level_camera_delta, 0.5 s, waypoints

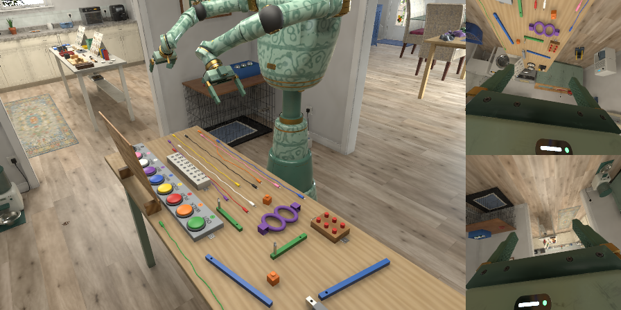R -410 412 1684, -40 71 58, -82 1 -58, 110. L -35 413 1156, 42 70 -58, 82 -1 57, 110. Base. Camera 836, -3 50 86, 100 6 0

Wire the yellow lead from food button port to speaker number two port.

R500632500500500500500 L500632500500500500500 B500500500
